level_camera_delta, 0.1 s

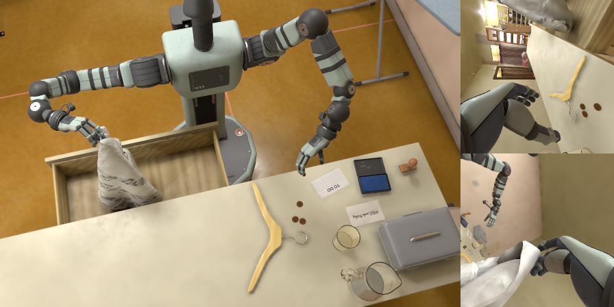R -393 1214 559, 66 55 -50, 61 -79 -6, 0, tips 12 53 99, 22 57 105, 4 30 101, -11 41 102. L 279 1329 520, 14 84 -53, 90 11 41, 70, tips 12 2 104, 17 -80 105, 4 -80 105, -11 -80 102. Camera 2513, 1 92 39, 100 -1 0

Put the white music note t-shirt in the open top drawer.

R518549499504494505500t505521485i495478491m500497498r500501500 L500500500500500500499t500500500i500500500m500500500r500500500
